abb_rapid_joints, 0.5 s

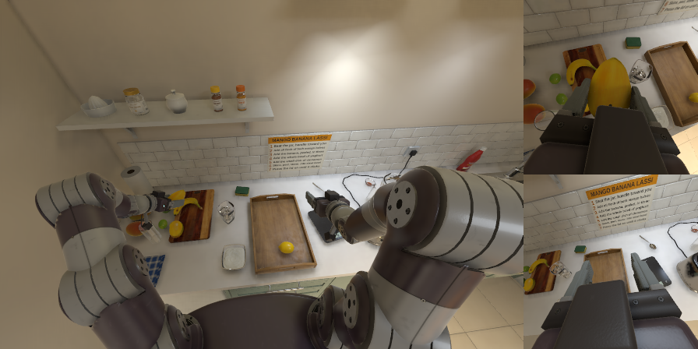R joints 24 -6 17 147 -32 -43 13, 422 -260 1374, 88 0 -47, 0 -100 -1, 71. L joints 32 37 16 94 -95 -37 48, 564 340 1241, 65 -31 -70, -44 -90 0, 71. Torso joints 990. Base. Head -6 43. Camera 25 -7 1871, 73 -7 -68, -10 -99 0
T_ROB_R: MoveAbsJ [24.1,-6.0,17.5,147.3,-32.2,-43.0,13.1], vmax, fine, tool0;
T_ROB_R: g_MoveTo 71.2;
T_ROB_L: MoveAbsJ [31.6,37.3,15.8,94.0,-94.9,-37.4,48.3], vmax, fine, tool0;
T_ROB_L: g_MoveTo 71.4;
Set_torso [990.0];
Set_base [0.0,0.0,0.0];
Set_head [-5.8,43.1];

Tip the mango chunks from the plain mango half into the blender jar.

T_ROB_R: MoveAbsJ [24.0,-6.0,17.5,147.2,-32.1,-42.9,13.1], vmax, fine, tool0;
T_ROB_L: MoveAbsJ [35.3,27.0,9.1,100.3,-114.4,-48.4,60.7], vmax, fine, tool0;
T_ROB_L: g_MoveTo 68.6;
Set_base [0.0,0.1,0.0];
Set_head [-5.8,43.0];
